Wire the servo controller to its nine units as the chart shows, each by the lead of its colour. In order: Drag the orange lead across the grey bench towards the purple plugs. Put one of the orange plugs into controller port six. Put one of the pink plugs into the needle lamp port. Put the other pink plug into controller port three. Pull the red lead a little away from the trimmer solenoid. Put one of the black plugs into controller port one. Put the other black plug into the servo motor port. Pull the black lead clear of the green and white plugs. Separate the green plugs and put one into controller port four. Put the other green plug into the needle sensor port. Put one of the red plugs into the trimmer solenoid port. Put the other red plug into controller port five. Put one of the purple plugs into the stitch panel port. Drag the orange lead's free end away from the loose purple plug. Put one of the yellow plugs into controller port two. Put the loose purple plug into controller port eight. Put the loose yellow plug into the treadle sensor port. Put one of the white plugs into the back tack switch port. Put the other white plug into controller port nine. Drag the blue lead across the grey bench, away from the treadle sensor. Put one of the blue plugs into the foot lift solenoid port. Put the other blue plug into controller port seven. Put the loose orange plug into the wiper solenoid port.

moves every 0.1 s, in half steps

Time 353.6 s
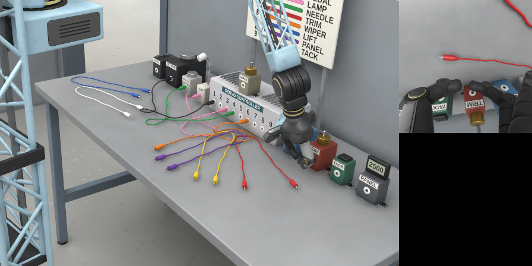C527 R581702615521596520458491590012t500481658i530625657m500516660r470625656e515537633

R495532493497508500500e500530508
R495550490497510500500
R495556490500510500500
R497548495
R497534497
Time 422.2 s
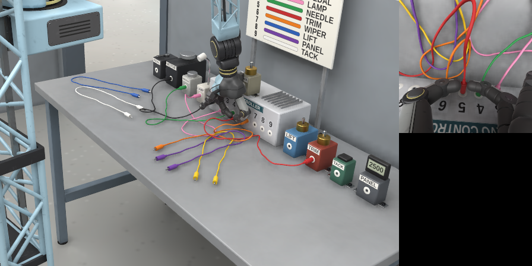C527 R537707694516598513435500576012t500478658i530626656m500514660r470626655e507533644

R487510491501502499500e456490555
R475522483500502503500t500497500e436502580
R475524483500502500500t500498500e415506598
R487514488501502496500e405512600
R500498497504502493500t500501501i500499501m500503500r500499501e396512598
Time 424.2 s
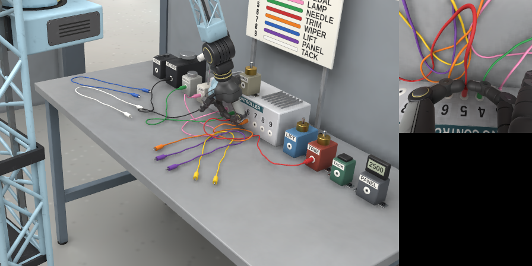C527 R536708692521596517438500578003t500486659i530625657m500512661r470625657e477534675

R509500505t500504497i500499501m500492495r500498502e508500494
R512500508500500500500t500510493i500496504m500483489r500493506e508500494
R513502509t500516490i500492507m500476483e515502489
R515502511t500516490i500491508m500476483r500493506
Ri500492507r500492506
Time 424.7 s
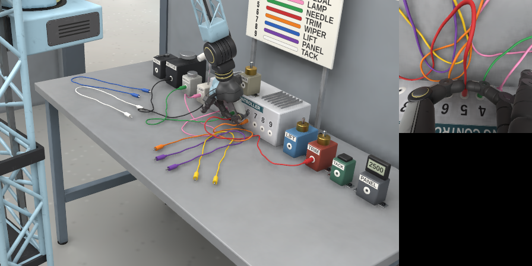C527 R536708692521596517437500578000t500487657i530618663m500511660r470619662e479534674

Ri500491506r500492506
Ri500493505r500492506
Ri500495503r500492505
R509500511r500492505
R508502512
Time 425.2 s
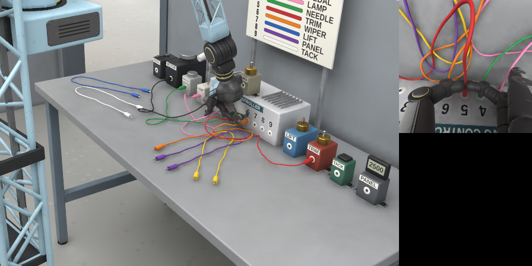C527 R537708692521596517438500578000t500487657i530604673m500511660r470606671e479534674

R508504512r500494504
R509504514
hold
Ri500505497m500476484r500499500
Rr500501499
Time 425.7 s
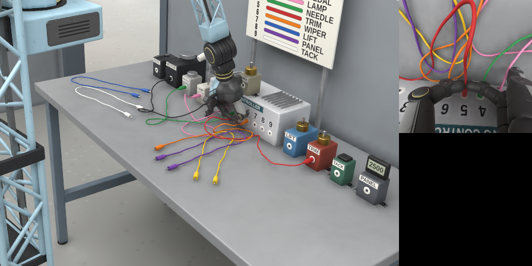C527 R537708692521596517438500578000t500487657i530603673m500510660r470602674e479535674

hold
Rr500498501
hold
hold
R509504514
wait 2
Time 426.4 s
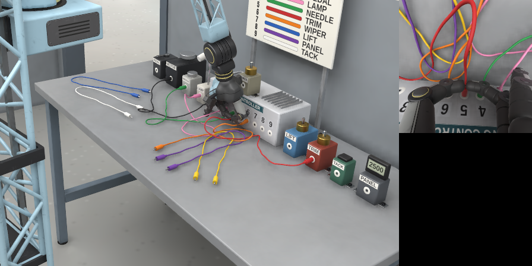C527 R537708693521596517438500578000t500487657i530607671m500510660r470601674e479535674

R509506514
hold
hold
R506504511t500514492i500502498m500478486r500500499
R503502508t500507496i500505496m500488493r500509494
R500502508t500500499i500513490m500499498r500517489
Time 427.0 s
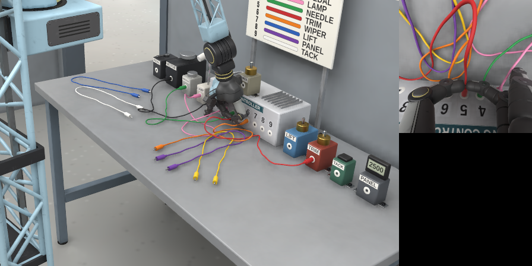C527 R537708693521596517438500578000t500487657i530606671m500510660r470602673e478535675

R499502507t500498500m500503500r500519487
R502502507t500498500i500513490m500504500r500517487
R507502507m500504501
R510502509t500499501
R513502512i500505496
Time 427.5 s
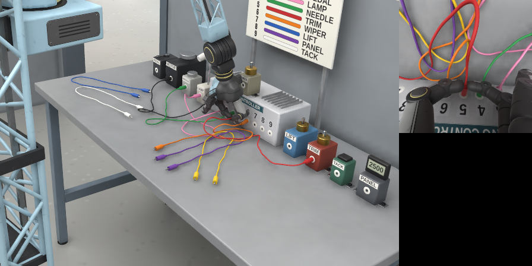C527 R537708693522596517438500579006t500485657i530617664m500514659r470624657e479535674

R512504511
Ri500505496m500501501
Ri500505495
hold
Rt500503499i500502498m500496498r500498502
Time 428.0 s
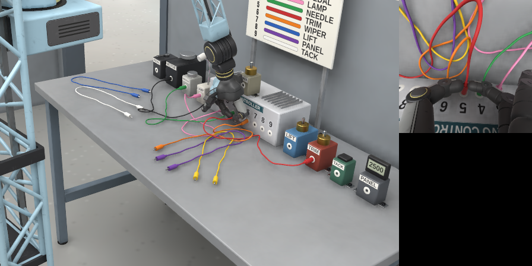C527 R537708694522596517438500578007t500484657i530621661m500514660r470625657e479534674

R502506504i500501499r500495504
R496506499i500501499r500494505
R490506496r500494505
R487506494
R490506493t500504499i500502498m500496499r500497503
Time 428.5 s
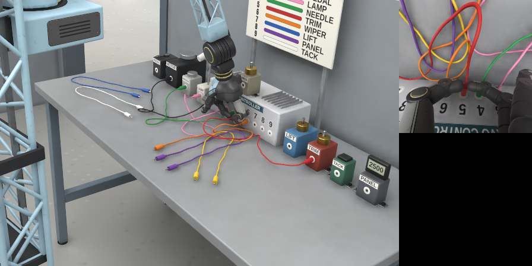C527 R536708693522596517438500578004t500485657i530618663m500512658r470619662e477535676

R497504497t500504498i500502498r500497502
R504504504i500502499m500496499r500496503
R510504507t500504498i500502498m500495498r500498501
R513502509i500502498m500494497r500497502
R516502512t500504498i500499500
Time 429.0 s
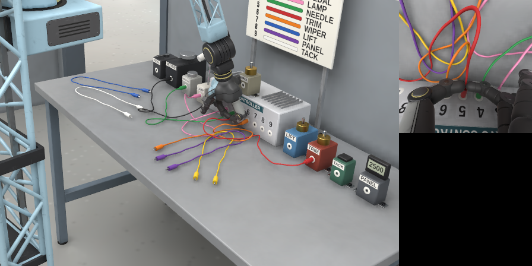C527 R536709693521596517437500578001t500487656i530617663m500511658r470615665e478535675

R518504513t500505498i500495503m500493497r500497502
R518504513i500494504m500492497r500497502
Rt500505498i500494504r500497502
Rt500506498m500491496r500497502
R516502515t500506497i500496503m500490495r500497502
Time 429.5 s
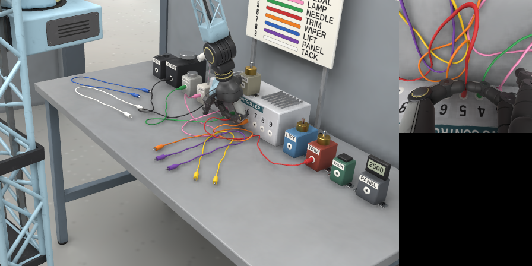C527 R536709693521596517438500578000t500487656i530611667m500511658r470611668e479535674

hold
Rt500507497i500497502m500489495r500497502
R515502513
R509502508t500503498i500503498m500494497r500502499
R500500503t500495501i500512492m500503501r500506496
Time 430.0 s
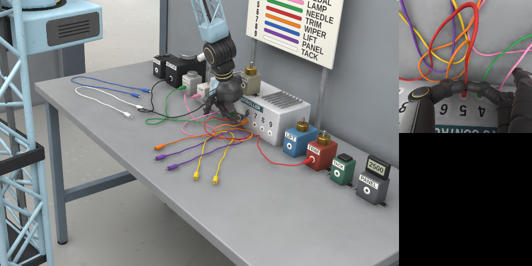C527 R536709693521596517438500578000t500488656i530608669m500511658r470609669e479535674

R499500501t500489503i500516488m500510502
R497494497t500488503i500513489m500512503r500514489
R490470491t500489503m500512503
R478448483t500493500i500504497m500509502
R465446476t500498499m500502500
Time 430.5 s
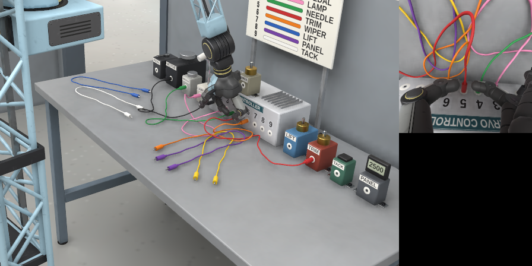C527 R534703691521596518438500578025t500475659i530624657m500523661r470623658e475529676

R463462472t500501499m500499500
R475484480
R491496492m500498500
hold
hold
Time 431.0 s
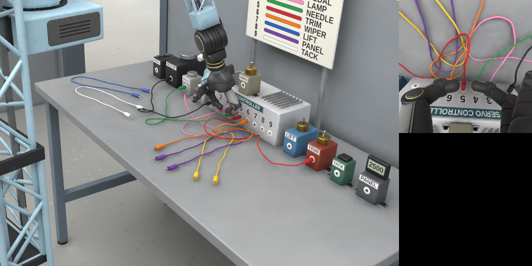C527 R529698687522596517438500578023t500476658i530625657m500522660r470624657e469525678

R488488492t500499500
R476476481500506500500
R467470465501524501500m500501500
R462476450501546501500
R461486441501562501500
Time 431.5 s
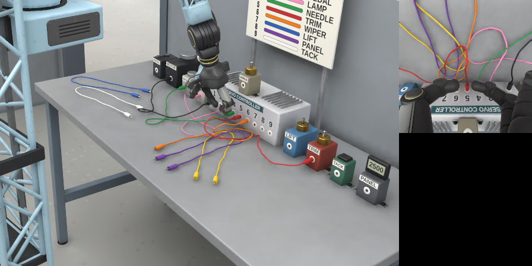C527 R523693680524596514452499588024t500475658i530625657m500522660r470624657e463519680

R464494444501570501500
R466498445501572501500
R469502445501574501500
R470502444500574500500
R472502445500572500500
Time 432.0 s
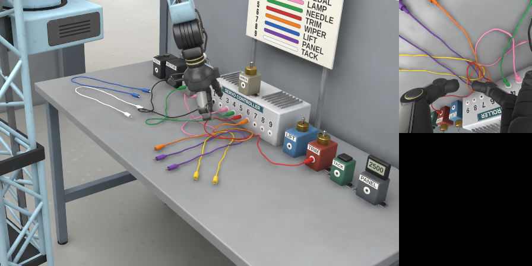C527 R514692666528596499516497599024t500475658i530625657m500523660r470624657e459516681

R470504446501572501500
R473504446501574501500
R473504446500574500500
R470504446500572500500
R470504446501572499500
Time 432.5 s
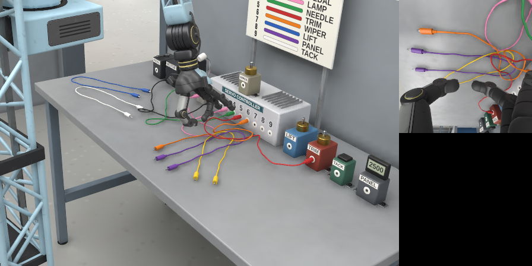C527 R507693651521596483574495567024t500475658i530625657m500523660r470624657e463515678

R474506445501572499500
R474506445501572499500
R473506446500574500500
R473506446500574500500
R473508446500572500500
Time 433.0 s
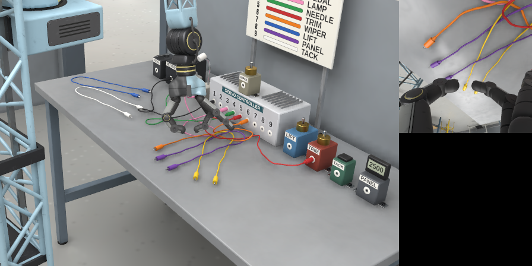C527 R499694637508596473600493505024t500475658i530625657m500523660r470624657e472515673

R473510446500572500500
R475514448501572499500
R475520453500562500500
R481524461500550500500
R489528477500530500500
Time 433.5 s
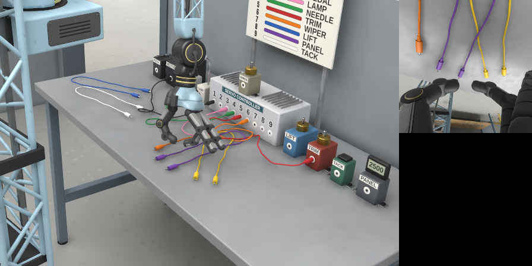C527 R492699624493596473586492449024t500475658i530625657m500523660r470624657e486519663

R495528490500514500500
R499518499
hold
hold
R501500499
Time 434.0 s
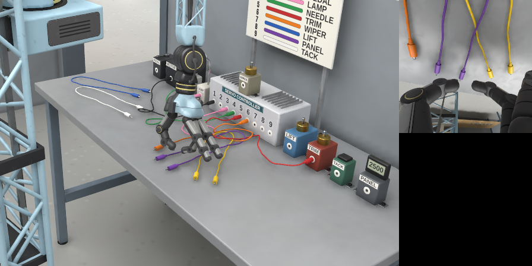C527 R492702623492596473582491444024t500475658i530625657m500523660r470624657e489522662

hold
hold
R497512497500494500500
R494524495500490500500
R491538492500486500500
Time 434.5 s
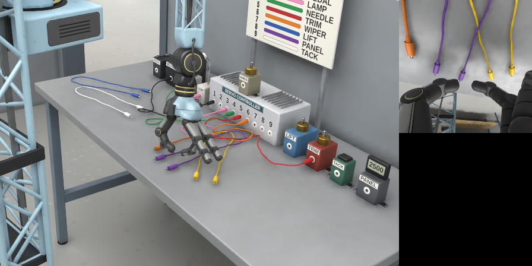C527 R491705622492596473584492447024t500475658i530625657m500523660r470624657e490525663

R491544492500484500500
R491548495500486500500
R494544497500490500500
R499532499
R500520497
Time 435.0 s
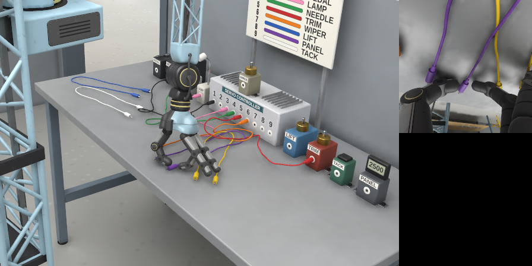C527 R489716621495596472589492456024t500476657i530625657m500523660r470624657e490536665

R503512500
hold
Rt500499503
Rt500499504
Rt500499503m500498500
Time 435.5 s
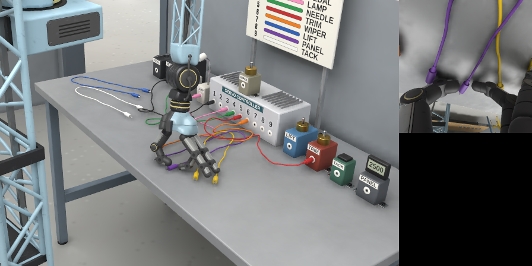C527 R489716621494596473589493456023t500476655i530625657m500523660r470624657e491536664

R503506500t500503503m500495500
R504504501
R506506500t500503502m500495500
R504510498t500502502m500495500
Rt500502502m500495500
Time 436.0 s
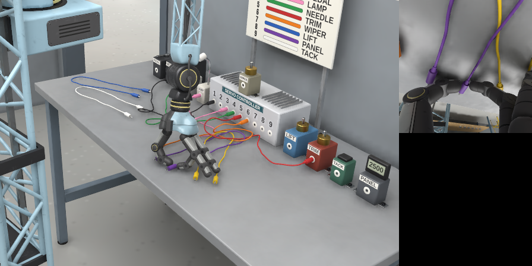C527 R489716621494596473589493456014t500480656i530625657m500517660r470624657e491536664

R504510498m500495500
Rt500497502m500499500
Rt500503499i500497502m500491495r500497503
Rt500509496i500494505m500482489r500493506
Rt500514494i500492507m500477485
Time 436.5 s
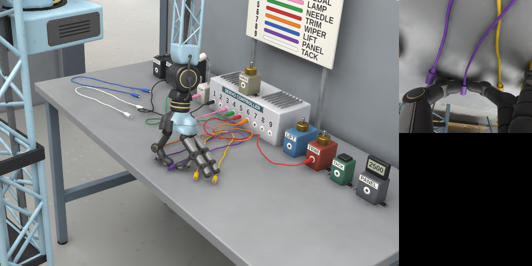C527 R489716621495596473589493456007t500481655i530624658m500512658r470622659e491537664

Rr500492506
Ri500492506m500479487r500492506
Ri500491507r500492506
R501508499t500514495i500491507m500478487r500492505
Rt500514494i500502498r500503498
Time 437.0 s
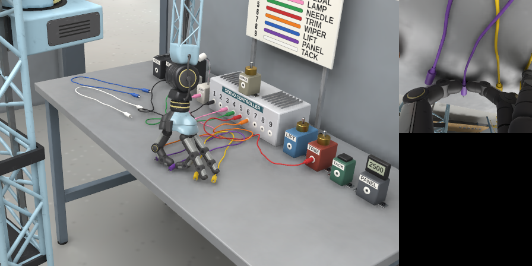C527 R490716621496596473589491456006t500482655i530621660m500511658r470610668e491537665

R501508499t500512495i500505495m500478486r500513490
hold
Rr500510491
Rr500506494
R501508499499500499500
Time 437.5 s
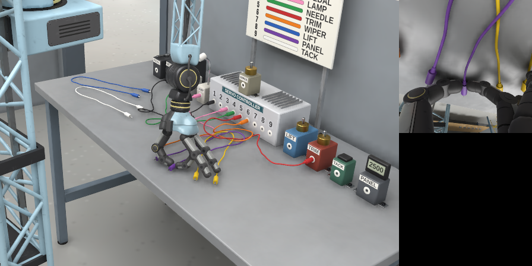C527 R490716621495596473589492456006t500482655i530626655m500511659r470623658e491537664

Rt500509496
hold
hold
hold
R501490499
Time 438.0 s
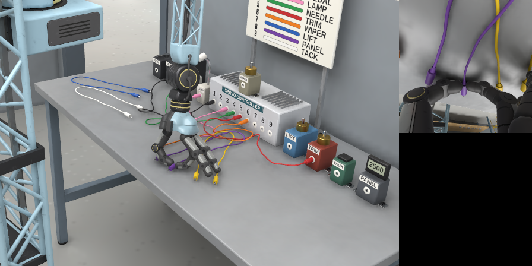C527 R490716621495596473589492456006t500482655i530626655m500511659r470626655e491537665

R501466499t500507498
R501430499
R508400497499496499500t500508496
R526392489500482497500t500509495
R548402479500468497500
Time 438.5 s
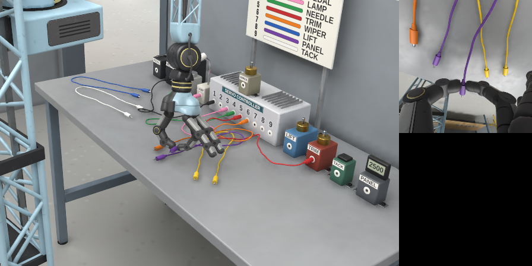C527 R492698620498596473591491461006t500480657i530626655m500509659r470626655e486518663

R569430471500454497500m500480486
R586456464500444497500t500509496
R591476461498440496500
R594484461500438494500
R594492461503438494500e534504468
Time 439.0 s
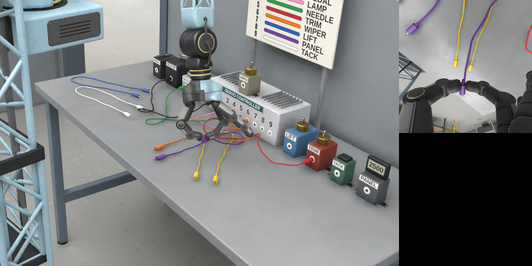C527 R514686612514596476599488509006t500480657i530626655m500509659r470626655e489508656

R594496461504438496500e542508460
R593502460504438496500e550510451
R593504460504438496500e556512438
R593504457504438496500e560512427
R594506455505438497500
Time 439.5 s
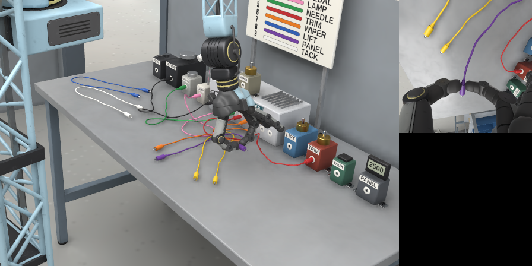C527 R538686602526596491578484560006t500480657i530626655m500509659r470626655e502510641

R592510454505438497500
R591512453507438498500
R585514456506440500500
R581514457506444500500e553518381
R576516461506448500500e544522389
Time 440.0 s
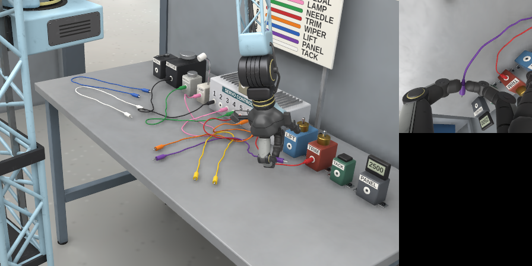C527 R561690591526596511534480592006t500480657i530626655m500509659r470626655e518514612

R572516462506452500500e536530409
R570516461506454500500e527548457
R577518459506448503500e523568489
R583526459506442503500e526586483
R587528454504440501500e528590463
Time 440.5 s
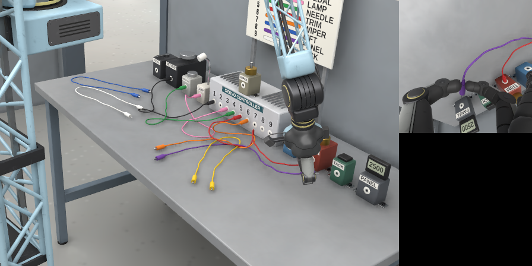C527 R581695582516595526489476596006t500480657i530626655m500509659r470626655e526528600

R587530454504442501500e526598456
R585528466503450503500e520596456
R578528479503456503500
R576528487501462501500
R573534506501474499500
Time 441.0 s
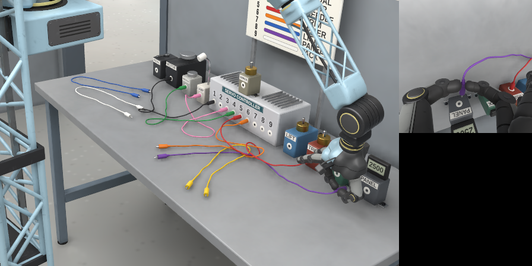C527 R602702573499595532449472581006t500480657i530626655m500509659r470626655e531554590

R568532526501486499500
R550524531
R529514521500500497500
R513506509
hold
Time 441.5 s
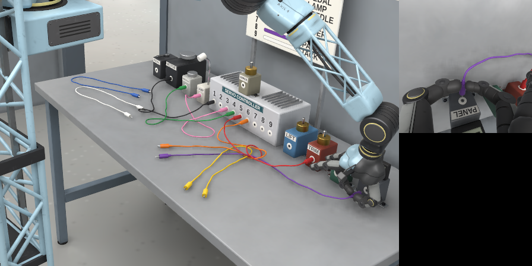C527 R613708578497595532443472577006t500480657i530626655m500509659r470626655e530570587

hold
hold
R509500508494494500500
R514504515489488501500
R515504519492490500500
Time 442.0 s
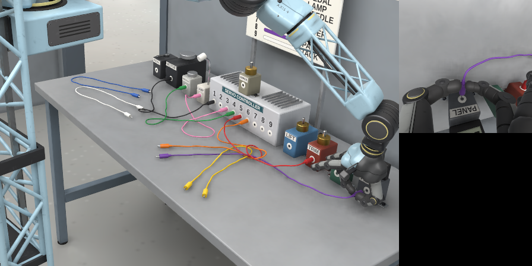C527 R614708579496596528440475576006t500480657i530626655m500509659r470626655e530572589

R512502514
R510498507
hold
R501500501
hold
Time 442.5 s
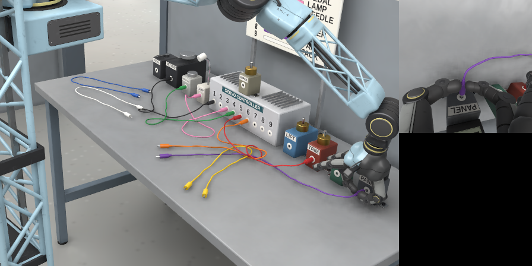C527 R616709581495596527439476576006t500480657i530626655m500509659r470626655e529575589

hold
hold
R500504503
R502506504
R503506505
